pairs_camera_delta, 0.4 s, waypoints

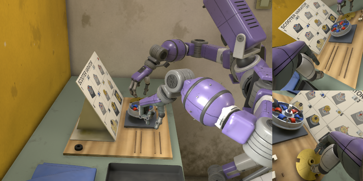R 20 16 1437, -2 92 40, -89 17 -43, 38, tips 15 20 124, 23 73 126, 6 73 125, -10 40 66. L 55 115 1003, -3 92 40, 75 28 -59, 11, tips 15 -28 124, 15 -65 125, 7 -43 74, -10 -40 66. Base. Camera 657, 2 -92 -40

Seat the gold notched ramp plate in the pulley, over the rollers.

R: position x=-1 y=+25 z=+12 thumb thumb_x=+0 thumb_y=+0 thumb_z=+0 middle middle_x=+0 middle_y=+0 middle_z=+0 ring ring_x=+0 ring_y=+1 ring_z=+0 | L: position x=+0 y=+0 z=+0 rotation rx=-0.1 ry=+0.0 rz=+0.0 grip=+1 thumb thumb_x=+0 thumb_y=+0 thumb_z=+0 index index_x=+0 index_y=+0 index_z=+0 middle middle_x=+0 middle_y=+0 middle_z=+0 ring ring_x=+0 ring_y=+0 ring_z=+0
